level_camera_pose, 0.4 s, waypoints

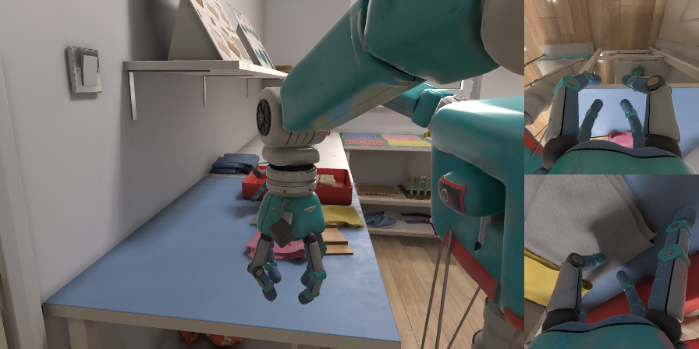R 65 344 1031, 6 100 -2, 18 0 98, 26, tips 0 -20 123, 92 0 112, 0 20 123, -91 0 113. L 36 251 421, 1 100 -1, -82 0 -57, 43, tips 0 29 123, 28 0 123, 0 -28 123, -28 0 123. Base. Camera 371, 0 24 97, 100 0 0
R516586508506600498518500598026t500500500i500500500m500500500r500500500 L509563355501600499418500443043t500500500i500500500m500500500r500500500 B500500500

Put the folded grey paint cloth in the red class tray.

R516587508506600498517500598026i502500498r496500496 L509563355500600499418500442044t500501500m500499500
